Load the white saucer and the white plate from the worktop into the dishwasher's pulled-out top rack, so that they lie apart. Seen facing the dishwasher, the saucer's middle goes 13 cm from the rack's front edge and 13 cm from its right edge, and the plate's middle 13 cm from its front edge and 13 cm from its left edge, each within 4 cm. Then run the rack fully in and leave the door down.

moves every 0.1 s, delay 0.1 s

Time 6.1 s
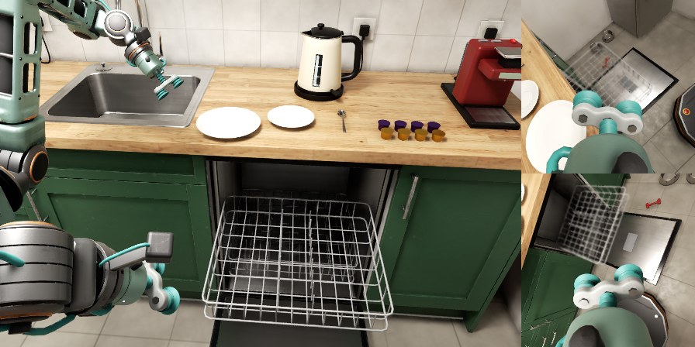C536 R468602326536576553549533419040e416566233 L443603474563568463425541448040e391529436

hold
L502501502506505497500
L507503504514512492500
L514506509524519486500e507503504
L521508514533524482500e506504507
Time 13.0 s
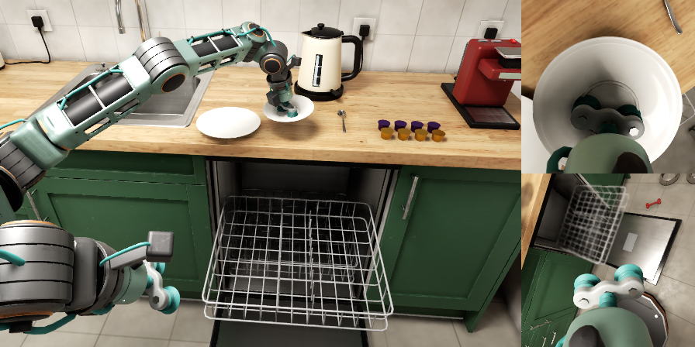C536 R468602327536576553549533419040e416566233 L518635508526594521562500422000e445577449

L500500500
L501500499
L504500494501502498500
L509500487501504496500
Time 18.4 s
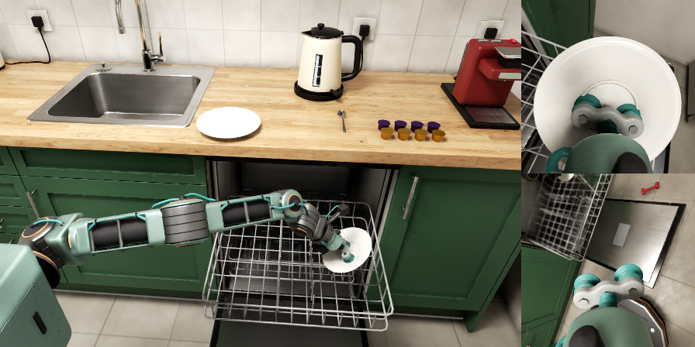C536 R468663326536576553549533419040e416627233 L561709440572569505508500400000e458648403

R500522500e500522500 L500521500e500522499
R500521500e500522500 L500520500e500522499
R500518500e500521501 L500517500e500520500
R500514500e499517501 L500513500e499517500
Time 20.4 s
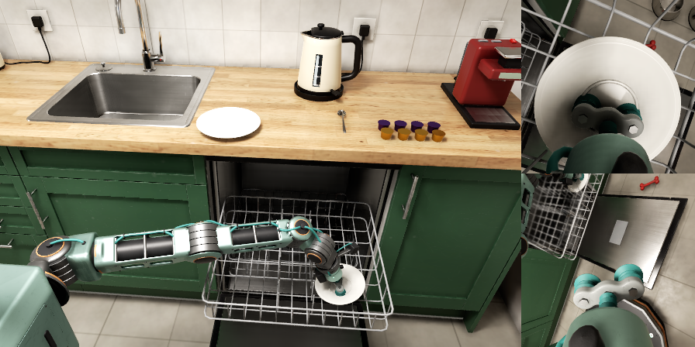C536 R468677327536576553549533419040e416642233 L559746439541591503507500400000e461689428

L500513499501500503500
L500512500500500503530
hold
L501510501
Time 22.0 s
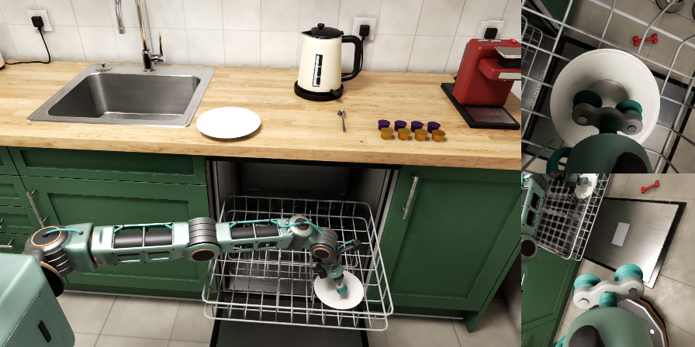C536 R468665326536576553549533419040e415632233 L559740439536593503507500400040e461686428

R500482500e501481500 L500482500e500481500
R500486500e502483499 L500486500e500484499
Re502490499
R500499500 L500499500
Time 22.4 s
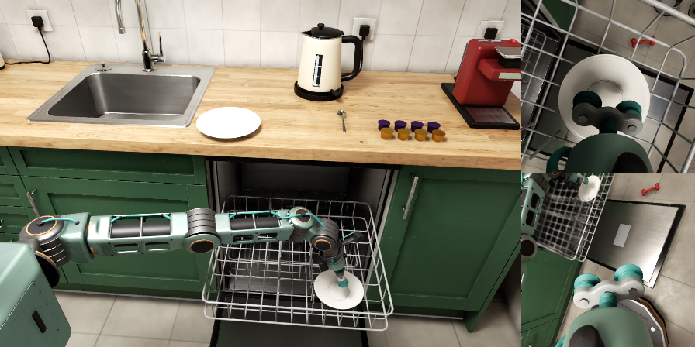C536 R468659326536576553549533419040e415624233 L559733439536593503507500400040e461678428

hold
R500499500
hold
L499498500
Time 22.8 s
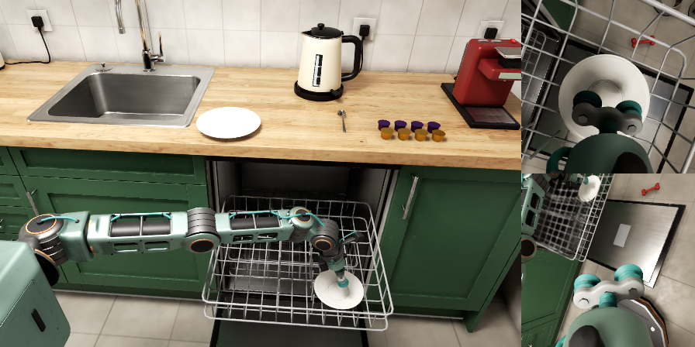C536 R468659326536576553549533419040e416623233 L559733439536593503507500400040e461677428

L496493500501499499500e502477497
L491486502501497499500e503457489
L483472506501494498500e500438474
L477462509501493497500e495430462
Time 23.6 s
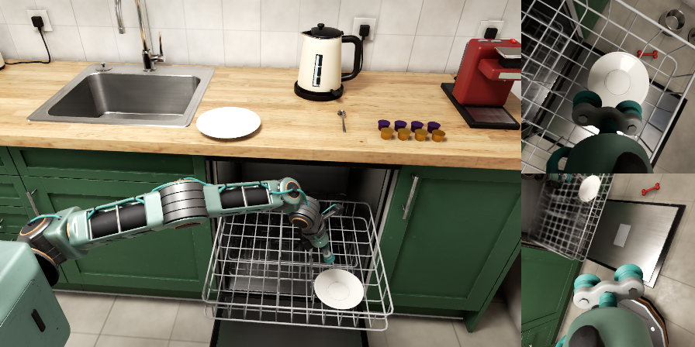C536 R468659326536576553549533419040e416623233 L545710444542590511522502403040e457640410

L471454509502491497500
L471453509503491497500
L471453509503491497500e474464482
L471454508502491496500
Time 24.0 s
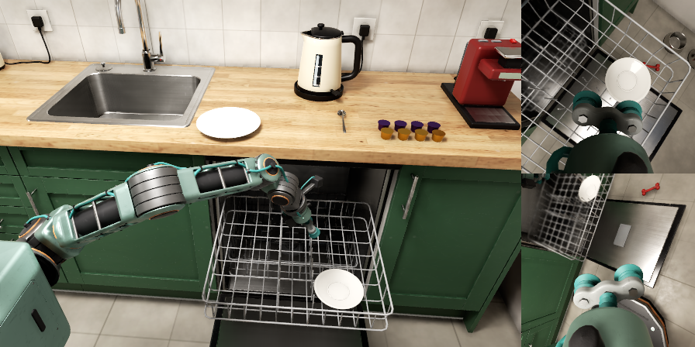C536 R468659326536576553549533419040e416623233 L532690448545587520536503407040e448623399

L471454508502491496500
L472454509502491497500
L472454509502491497500
L471454508503491497500
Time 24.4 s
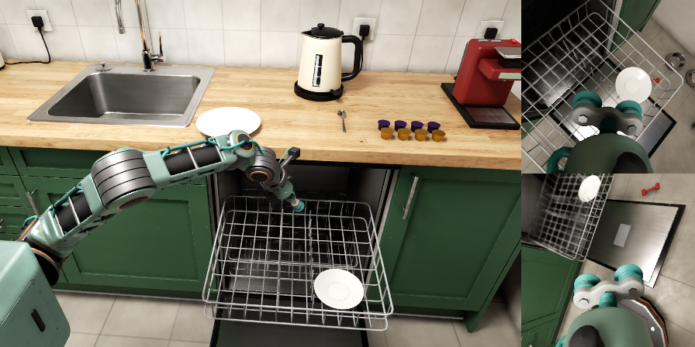C536 R468659326536576553549533419040e416623233 L520670452548583528548502412040e436610392

L471453509503491497500e468476492
L471453510502491497500e465474499
L470455513502491497500e465476502
L469459516502491497500
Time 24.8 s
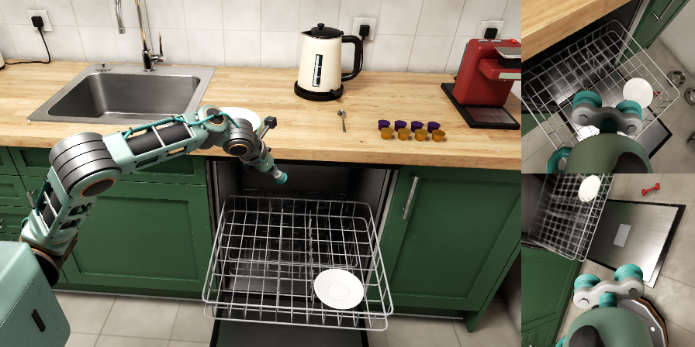C536 R468659326536576553549533419040e416623233 L507650456548579537559502420040e422599389

L468462521502491497500
L467466527502492497500e484491499
L466472534501492498500
L467479538501493498500
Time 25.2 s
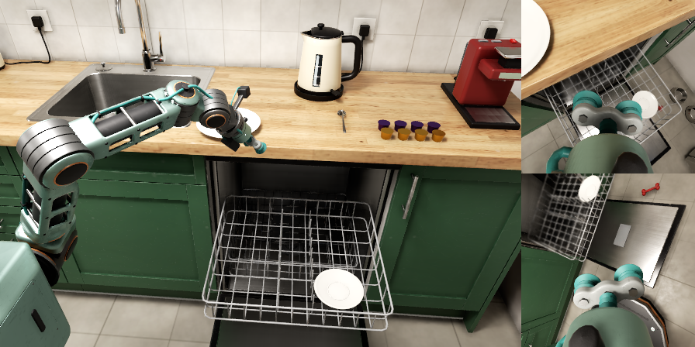C536 R468658326536576553549533419040e416623233 L493634466547576545569501428040e411593388

L468487542501493498500
L469493545501494499500
L471498547500495500500
L473502548500496500500e511501522
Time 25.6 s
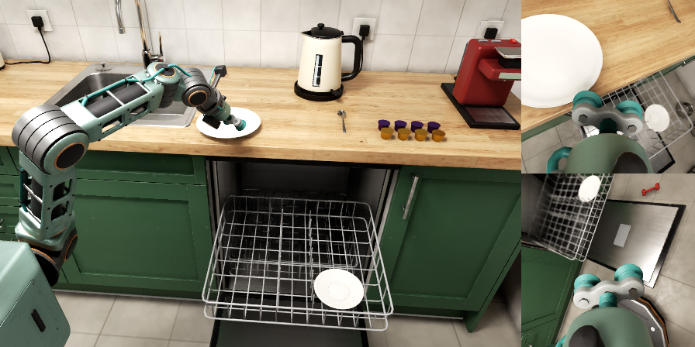C536 R468659326536576553549533419040e416623233 L479629485544575550576500434040e408590395

L474505547501496500500e521507521
L476506545501496500500e523509523
L481504535500497500500e515506522
L487502524500498500500
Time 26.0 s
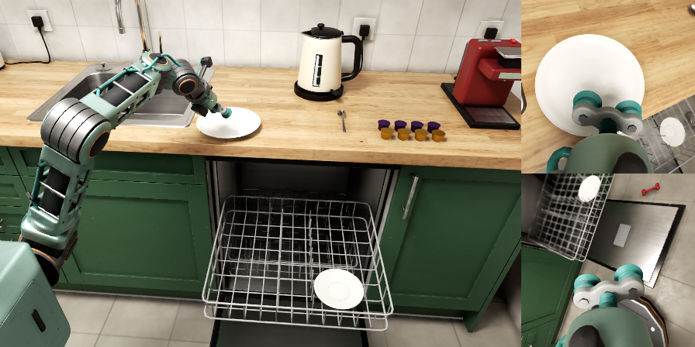C536 R468659326536576553549533419040e416623233 L468631505541575552579500439040e414591405

L492501512
L497500504
hold
hold
L501503501498500502460
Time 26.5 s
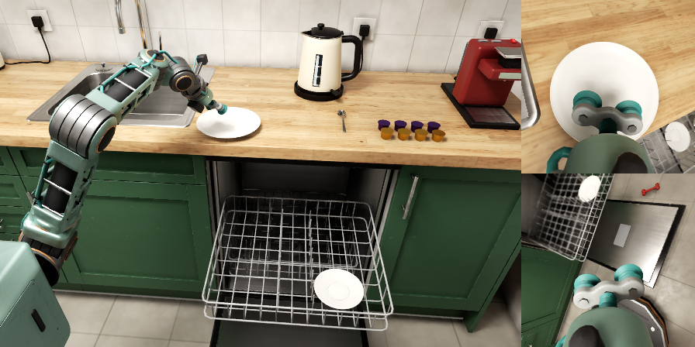C536 R468659326536576553549533419040e416623233 L465632509540575553580500440040e415592409

L503506502495500504500
L505511505491500507500
L506515508488500509500
L506517509486500510500
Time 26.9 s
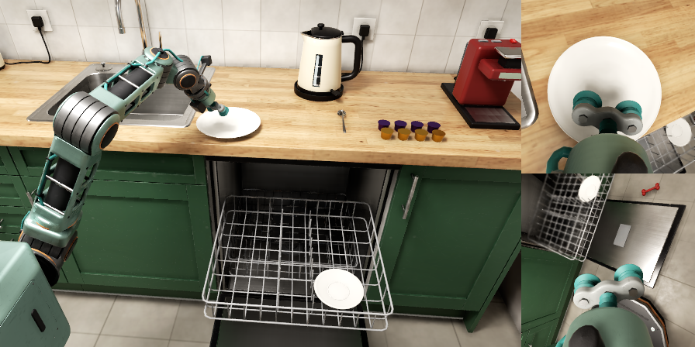C536 R468659326536576553549533419040e416623233 L467634510536581547580500440000e416592415

L506517509485500511500
L507517509485500512500
L507518509486500511500
L506518509488500509500
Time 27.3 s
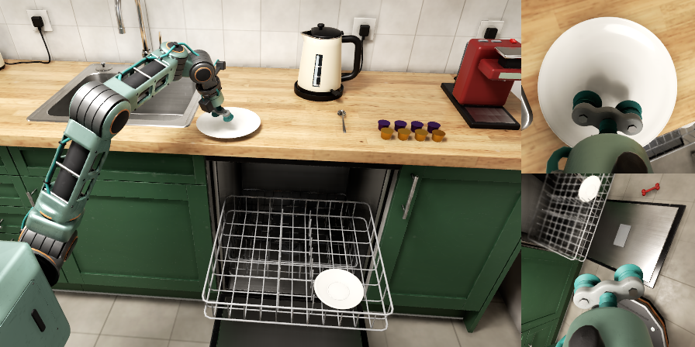C536 R468659326536576553549533419040e416623233 L470642514521594528580500440000e415595434

L505516507490500507500
L503515504494500505500
L502514502497500502500
L502512501
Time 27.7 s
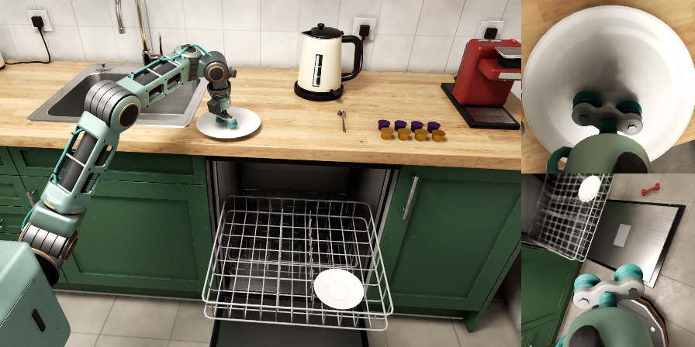C536 R468658327536576553549533419040e416623233 L472649517510598514580500440000e415601449

L501510501499500500500
L500507501
L500503500
L500497500
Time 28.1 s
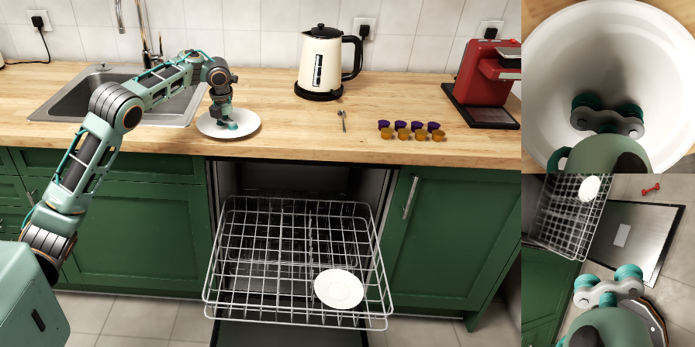C536 R468659326536576553549533419040e416623233 L472653517510599512580500440000e416603450

L500489500502500499500
L500480498504500497500
L499472494506501496500
L499467490508501494500
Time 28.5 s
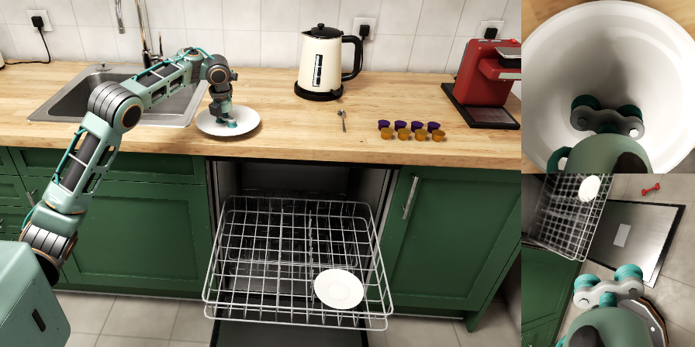C536 R468659327536577553549533419040e416623233 L472650517511598514580500440000e415601450

L499467487509500493500
L499475489507499494500
L499484493505500496500
L500493498
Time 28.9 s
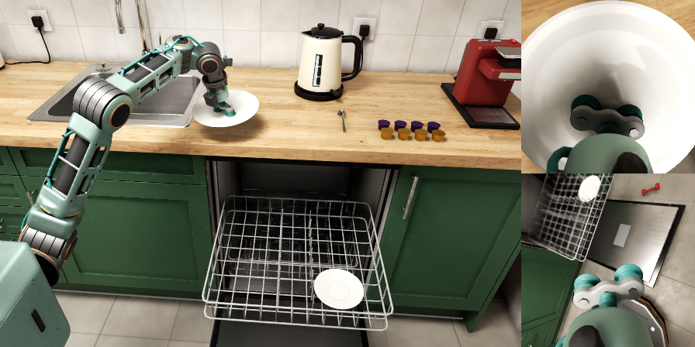C536 R468659326536576553549533419040e416623233 L472637512519595524580500440000e413595439

hold
hold
hold
hold
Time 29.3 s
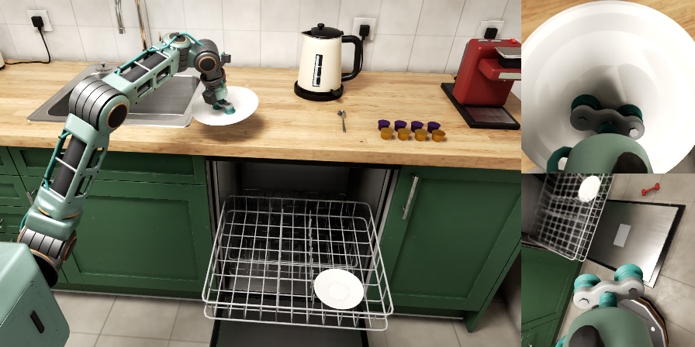C536 R468658326536576553549533419040e416623234 L472635511520595526580500439000e413595438

hold
hold
L500497498
hold
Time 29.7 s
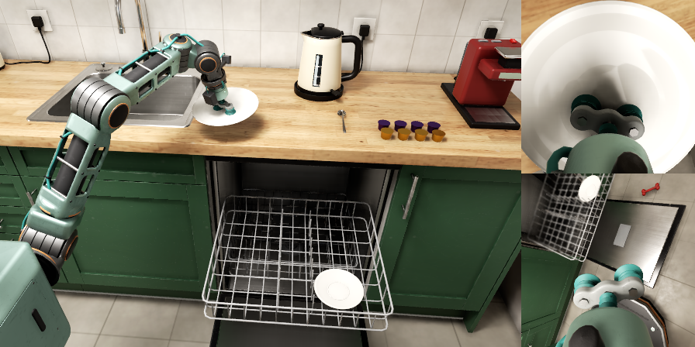C536 R468658327536577553549533419040e416623233 L472636512520595525580500439000e413595438

hold
hold
hold
L502500494501500498500
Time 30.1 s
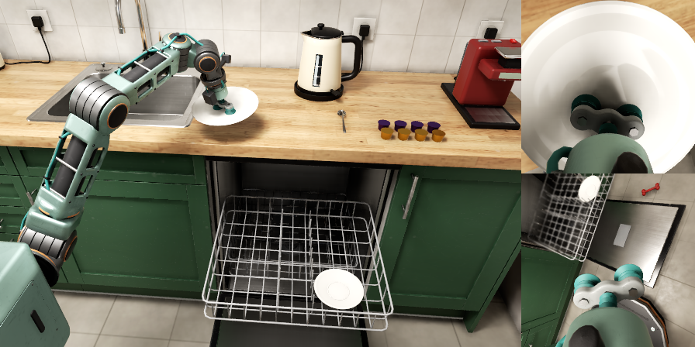C536 R468659326536576553549533419040e416623233 L472635511520595526580500439000e413595438

L505500484501501496500
L508498468501503494500
L510497454501505492500
L511497448500505491500
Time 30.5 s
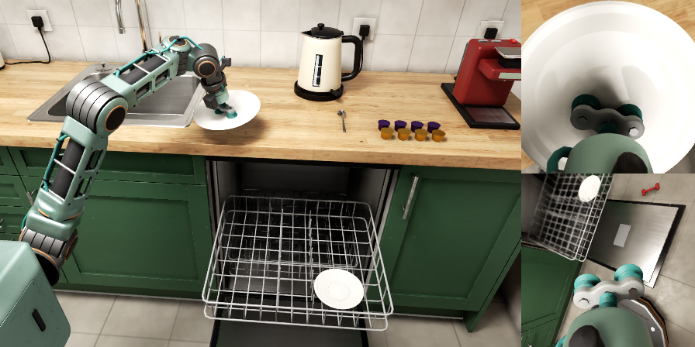C536 R468659327536577553549533419040e416623233 L474636505525593525578496438000e413593430

L512499448499505490500e489490458
L512500449499506490500e487492460
L512502449500506490500e489495460
L512507449500505490500
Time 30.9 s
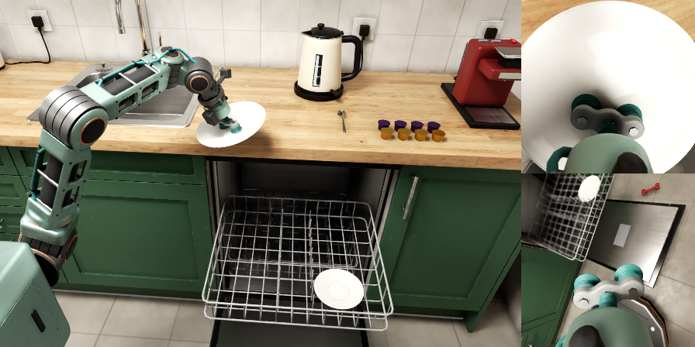C536 R468659326536576553549533419040e416623233 L479636482539589522572486432000e410589411

L512514450500505491500
L511526457499505492500
L509537466499504494500
L506546477499503495500
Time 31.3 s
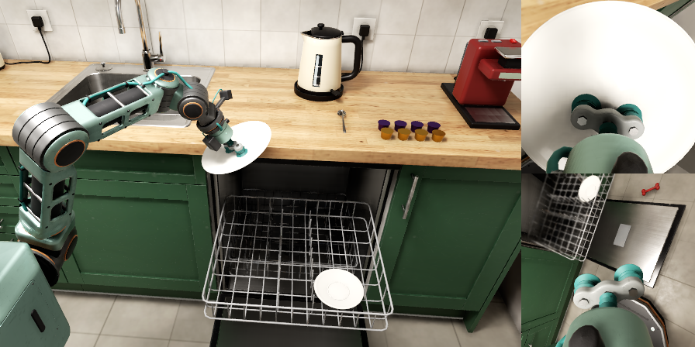C536 R468658326536576553549533419040e416623233 L484642461552584518564476427000e407590395

L503550485499503497500
L502553490499502498500
L502553493499502498500
L501553494
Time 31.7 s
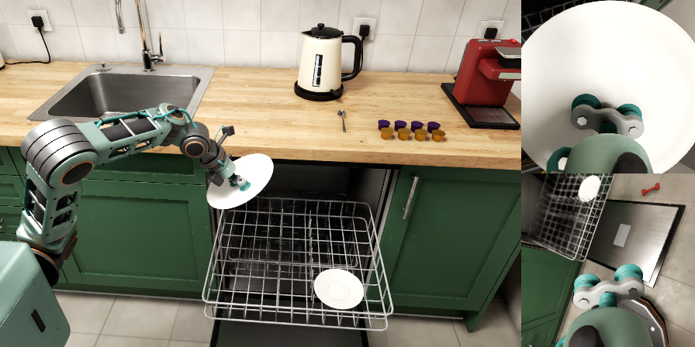C536 R468658326536576553549533419040e416623233 L486663453556581514560472425000e414594389

L501553494499501498500
L501552493499501498500
L501553494499502499500
L501553494499502499500
